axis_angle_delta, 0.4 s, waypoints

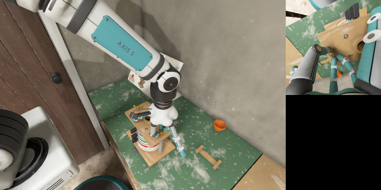R 456 -186 186, 0 0 -100, 100 8 0, 21, tips 0 -20 147, 112 -37 129, 11 15 147, -9 15 146, -113 -37 129. Base. Camera 207 -376 645, 50 56 -66, 71 -70 -6

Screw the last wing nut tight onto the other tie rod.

position: 0.2 -0.2 0.0; rotation: 0.00 0.00 -1.00 37.1; gripper: 2.0; thumb: 0.0 0.3 -0.1; index: 0.0 0.0 0.0; middle: 0.0 0.0 0.0; ring: -0.3 -0.1 0.0; little: 0.0 0.0 0.0
base: 0.0 0.0 0.0
